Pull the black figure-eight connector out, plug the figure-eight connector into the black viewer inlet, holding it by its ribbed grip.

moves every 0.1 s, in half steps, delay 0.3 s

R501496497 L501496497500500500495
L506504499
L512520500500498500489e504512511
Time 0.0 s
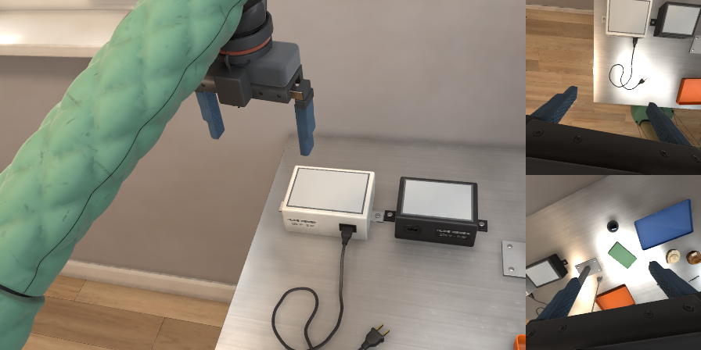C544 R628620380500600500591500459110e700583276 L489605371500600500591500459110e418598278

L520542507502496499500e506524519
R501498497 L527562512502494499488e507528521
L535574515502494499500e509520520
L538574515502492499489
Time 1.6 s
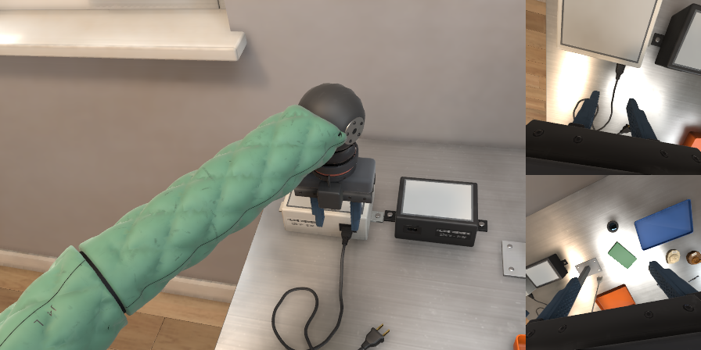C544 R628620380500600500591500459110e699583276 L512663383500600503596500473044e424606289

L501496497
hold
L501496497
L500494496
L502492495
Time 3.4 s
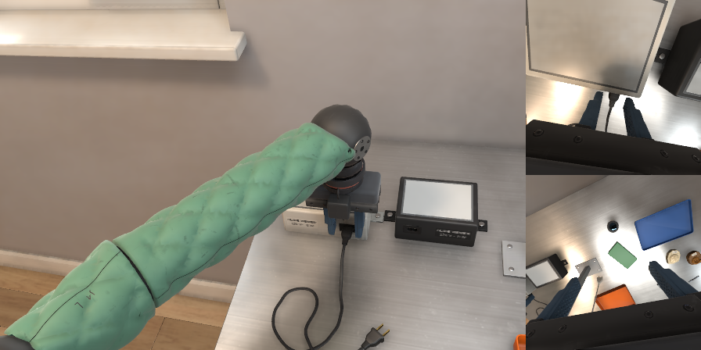C544 R628620380500600500591500459110e699583276 L515678391501600503596500473034e429610297

hold
L501496497500500500466
hold
hold
hold
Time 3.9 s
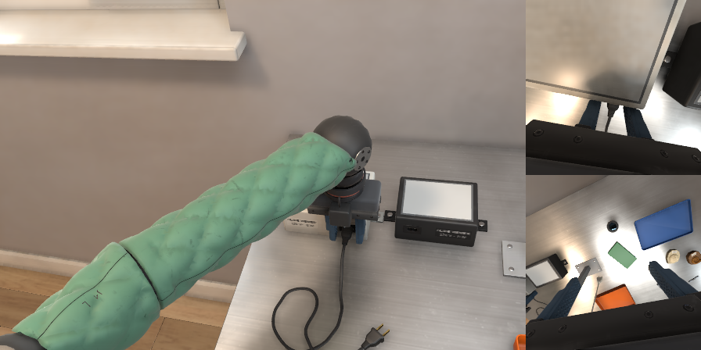C544 R628620380500600500591500459110e699583276 L515682392501600503596500473034e429611297

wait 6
L501494497
hold
hold
L501494493
L500494491
L499494487
L499494485
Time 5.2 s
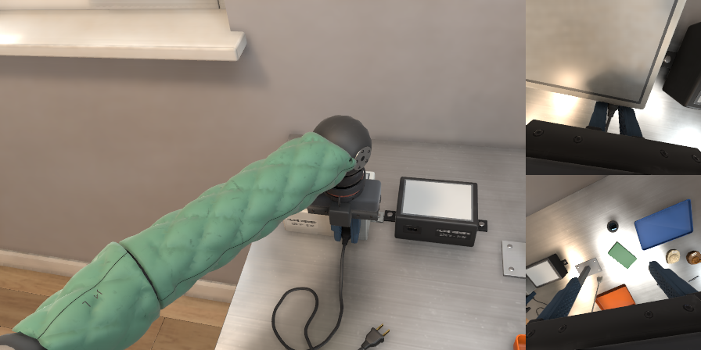C544 R628620380500600500591500459110e699583276 L515681392501600503596500473017e429611297

L498494483
L498494480
R502496495 L497494479
L496494477
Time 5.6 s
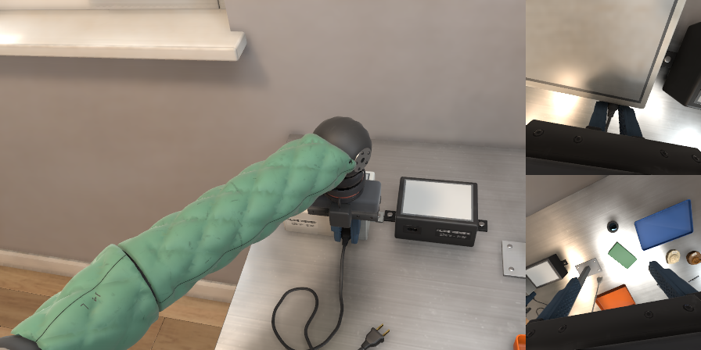C544 R628620380500600500591500459110e700583276 L515681392501600504596500473017e428611296

L494494473
L498496467
R500500500 L525500466
L556498469e524482528
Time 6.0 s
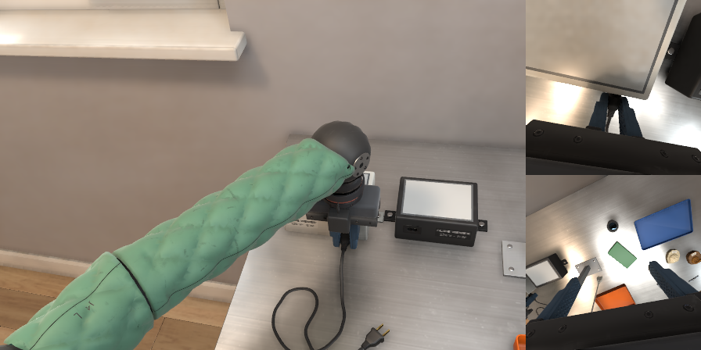C544 R628620380500600500591500459110e700583276 L514681388501600503596500473017e427612294

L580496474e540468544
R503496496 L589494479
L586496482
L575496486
